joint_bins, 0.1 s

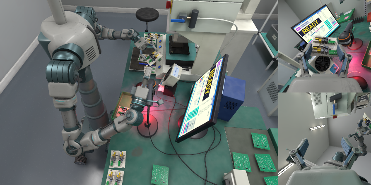R joints -2 30 6 128 -44 47 31, 379 -164 1204, 29 84 46, -4 49 -87, 96. L joints -6 43 -7 132 -86 34 -78, 404 128 1067, 52 -85 -7, -75 -41 -52, 75. Torso joints 427. Base. Camera 344 -740 1759, -1 63 -78, 100 1 0

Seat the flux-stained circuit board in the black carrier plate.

128 128 128 128 128 128 128 255 125 133 133 127 118 128 149 183 128 128 128 128
